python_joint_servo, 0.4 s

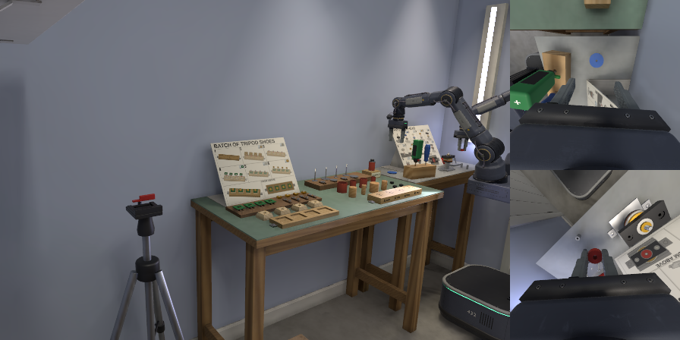R joints 7 19 18 109 -30 60 -117, 412 -195 134, 0 1 -100, 57 82 1, 25. L joints 1 33 -2 65 -19 81 -95, 552 306 208, -1 0 -100, 100 -8 -1, 74. Torso joints 515. Base. Camera -901 2296 548, 81 -54 -23, -55 -84 2
right.servo_j([0.114, 0.332, 0.321, 1.906, -0.516, 1.048, -2.050])
right.gripper.move(0.025)
left.servo_j([0.026, 0.574, -0.038, 1.143, -0.335, 1.421, -1.654])
left.gripper.move(0.074)
torso.move(0.515)
base.move(0.000, 0.000, 0.000)

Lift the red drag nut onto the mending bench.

right.servo_j([0.194, 0.313, 0.163, 1.991, -0.518, 0.897, -1.676])
right.gripper.move(0.016)
left.servo_j([0.088, 0.684, -0.060, 1.306, -0.345, 1.131, -1.583])
